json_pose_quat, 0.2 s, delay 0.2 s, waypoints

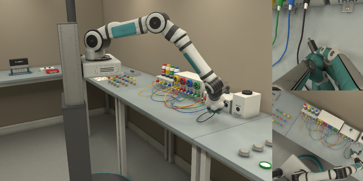R 656 -247 53, 39 51 -77, -46 -61 -64, 17, tips 0 29 94, 10 -3 148, -1 -7 133, 7 -11 113, -10 -3 148. Base. Camera -125 -1477 578, 25 93 -27, 96 -27 -3
{"arm": {"position": [0.656, -0.247, 0.053], "rotation": [0.324, -0.891, 0.298, -0.109], "gripper": 0.017, "thumb": [0.000, 0.029, 0.094], "index": [0.010, -0.003, 0.148], "middle": [-0.001, -0.007, 0.133], "ring": [0.007, -0.011, 0.113], "little": [-0.010, -0.003, 0.148]}, "base": [0.000, 0.000, 0.000]}

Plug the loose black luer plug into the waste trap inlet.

{"arm": {"position": [0.695, -0.267, 0.055], "rotation": [0.290, -0.806, 0.485, -0.173], "gripper": 0.018, "thumb": [0.000, 0.028, 0.098], "index": [0.006, -0.002, 0.145], "middle": [-0.003, -0.008, 0.133], "ring": [0.010, -0.014, 0.106], "little": [-0.005, -0.003, 0.146]}}
